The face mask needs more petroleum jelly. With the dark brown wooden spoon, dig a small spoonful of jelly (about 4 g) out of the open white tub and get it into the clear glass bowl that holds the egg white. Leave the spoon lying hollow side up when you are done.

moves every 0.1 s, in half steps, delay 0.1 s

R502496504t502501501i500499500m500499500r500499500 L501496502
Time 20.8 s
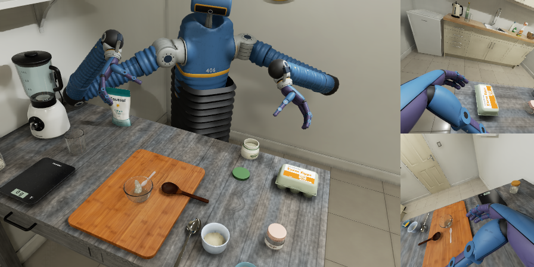C534 R433629511567556452428534439116t515473639i523611642m506611642r489611637e344680598 L600649509474560425404473511116t515527639i523389642m506389642r489388637e680657621

Rt499507503i501488502m500484501r500485502
Rt495505501i502484503r499484502
Rt493505501i503483502m501484500r499484501 L502498504
Rt496507500i501484501m500486500r500484500
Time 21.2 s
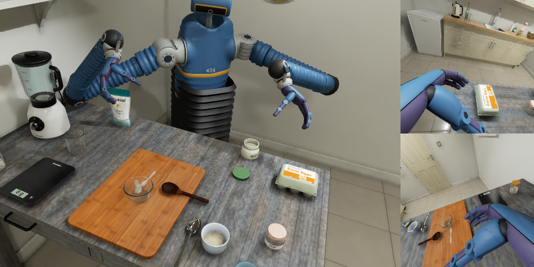C534 R433629511567556452428534439101t511478640i525595645m506594643r489595639e344680598 L600649509474561425404474511116t515527639i523389642m506389642r489388637e680656621

Rt499510501i499484500m500487500r500484499
Rt500507501i498484499m500488500r500485499
R501496502t500504502i498484498m500489500r500487499
Rt500504501i499488497m500489499r501488499
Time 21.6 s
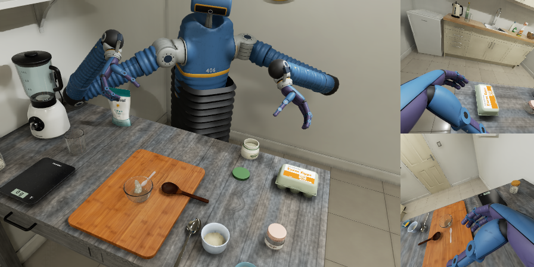C534 R433629511567556452428534439073t510487643i524573644m506578643r489575638e344680598 L600650509474561425404474511116t515527639i523389642m506389642r489388637e680657621

Rt501508500i499493498m500489499
Rt501508500m500492499
Rt502511500
Rt502515501
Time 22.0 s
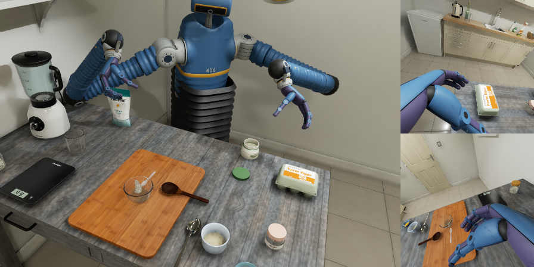C534 R433629511567556452428534439056t511495643i523566642m506567642r490567638e344680598 L600650509474561425404474511116t515527639i523389642m506389642r489388637e680657621

Rt502516501
Rt503519501
Rt502516500
R503492505t502510500
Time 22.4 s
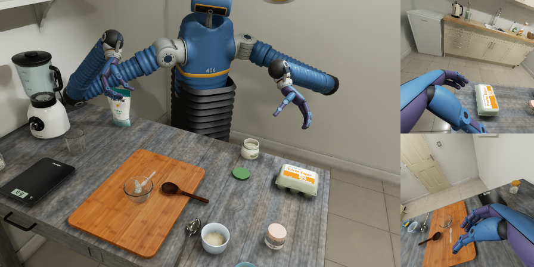C534 R433629511567556452428534439035t514516644i523566642m506566642r490567638e344680598 L600650509474561425404474511116t515527639i523389642m506389642r489388637e680657621

hold
hold
hold
R500494504 L501494502
R500486504e506502495 L499486503e488520493
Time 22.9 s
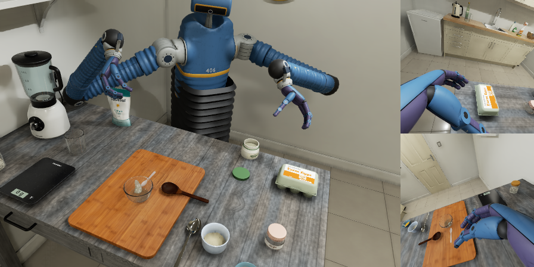C534 R433628511567557452428534439027t515524644i523566642m506566642r490567638e344680598 L600650509474561425404474511116t515527639i523389642m506389642r489388637e680657621

R500476504e513498489 L500474504e476534492
R502464504e513488489 L502464504e472528493
R502456504e512478492 L502458504497500499500e471514494
R500450504498500501500e512472492 L500450504e469506495
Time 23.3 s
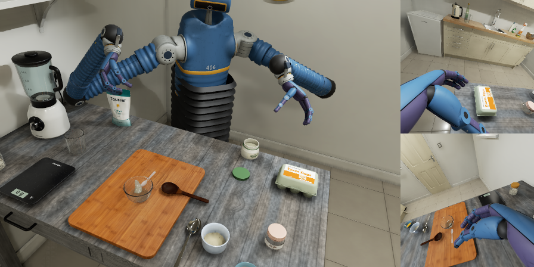C534 R433621512567556452429534439027t515524644i523566642m506566642r490567638e346676595 L600642509474560424404474512116t515527639i523389642m506389642r489388637e674661620

R502444504e511464490 L502444504e467502492
R502444504e508460489 L501444502e466496490
R501450502e507464492 L501452502e472490493
R501454502e507468496 L501458502e476488496
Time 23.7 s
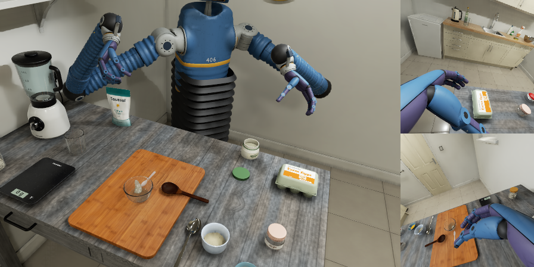C534 R432610512567556452428533439027t515524644i523566642m506566642r490567638e348668592 L599631509474560424404474512116t515527639i523389642m506389642r489388637e668659619

R502454504e507468496 L502458504e477486498
R502456504e508470498 L501458502e479482497
R502456504e508470498 L501456502e479482497
R501458502e508470498 L501460502e477484498
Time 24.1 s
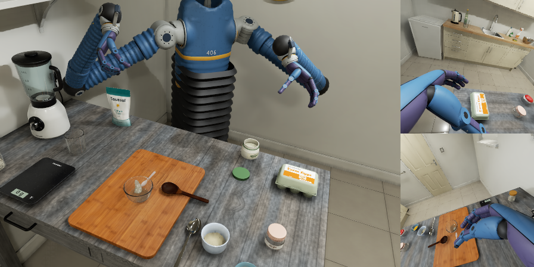C534 R433602512567556452428533438027t515524644i523566642m506566642r490567638e349662592 L600623509474560424404474512116t515527639i523389642m506389642r489388637e665657619

R501456502e508468498 L502456504e477482498
R504456503e507468496 L502456504e476482496
R502456504e507468496 L501458502e476482496
R502460504e508472498 L501464502e479482497
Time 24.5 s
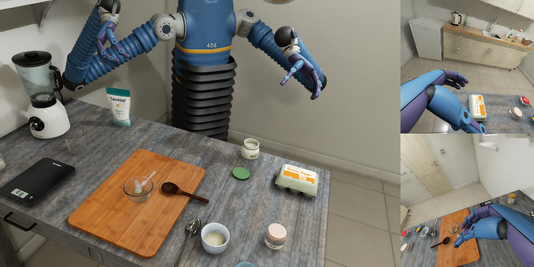C534 R433593512567556452428533439027t515524644i523566642m506566642r490567638e351655591 L600614509474560424404474512116t515527639i523389642m506389642r489388637e661653618

R501458502e510472497 L501460502e476484496
R501456502e510470497 L502458504e473484495
R502456504e510470497 L502458504e474482497
R502458504e512472497 L502462504e473484495
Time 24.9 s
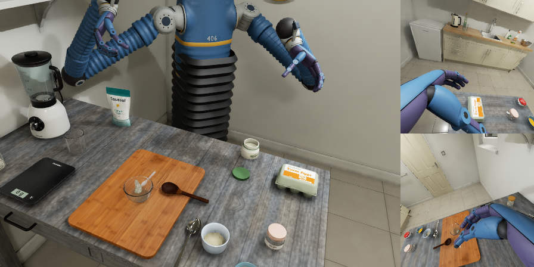C534 R432585511567556452428533439027t515524644i523566642m506566642r490567638e352647590 L600606509474560424404474512116t515527639i523389642m506389642r489388637e656649618

R504460503502500499500e511472495 L501460502e470486493
R504460503e511472495 L501462502501500502500e467488492
R502458504e513474496 L501460502e463490492
R501460502e516480497 L502464504e459494493
